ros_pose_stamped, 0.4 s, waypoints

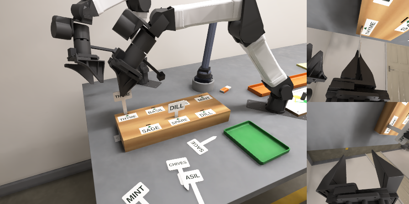R 338 -327 975, 40 25 -88, 22 91 36, 75. L 387 -165 981, 51 -44 -74, 66 75 1, 0. Camera 801 178 1273, -74 -42 -53, -47 88 -4
right_pose: {position: {x: 0.3384, y: -0.3270, z: 0.9749}, orientation: {x: 0.146, y: 0.958, z: 0.160, w: 0.186}}
right_gripper: {position: 0.0750}
left_pose: {position: {x: 0.3866, y: -0.1654, z: 0.9809}, orientation: {x: 0.333, y: 0.871, z: -0.124, w: 0.339}}
left_gripper: {position: 0.0005}

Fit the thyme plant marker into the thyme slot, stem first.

right_pose: {position: {x: 0.3384, y: -0.3271, z: 0.9749}, orientation: {x: 0.146, y: 0.958, z: 0.160, w: 0.186}}
left_pose: {position: {x: 0.3866, y: -0.1654, z: 0.9649}, orientation: {x: 0.334, y: 0.872, z: -0.122, w: 0.336}}
left_gripper: {position: 0.0000}
